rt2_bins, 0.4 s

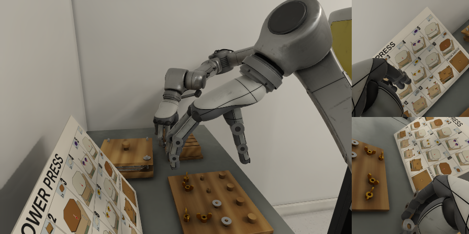R 587 -150 106, 0 0 -100, 44 90 0, 16, tips 16 34 134, 26 64 135, 6 67 135, -11 46 60. L 520 218 257, 0 0 -100, -100 0 0, 104, tips 9 10 133, 25 -112 135, 6 -113 135, -11 -113 131. Base. Camera 599 571 454, -5 -94 -33, -100 5 2

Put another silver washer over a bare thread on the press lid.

0 168 77 136 129 129 72 252 128 129 128 128 128 128 128 127 128 128 128 128 128 128 128 128 128 128 0 128 128 128 128 128 128 128 128 128 128 128 128 128 128 128
